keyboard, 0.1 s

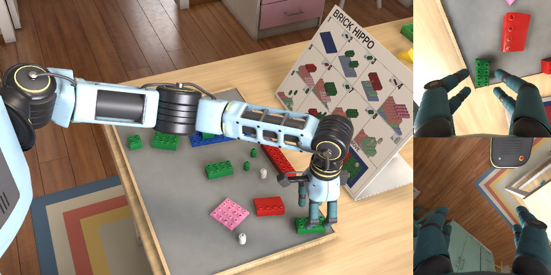R -168 566 39, 0 100 0, 33 0 94, 112, tips 19 -66 131, 19 66 131, -19 66 131, -19 -66 131. L 230 845 639, 0 100 0, -8 0 100, 42, tips 19 29 131, 19 -29 131, -19 -29 131, -19 29 131. Base. Camera 913, 0 70 72, 100 0 0

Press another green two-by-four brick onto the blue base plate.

L> f7
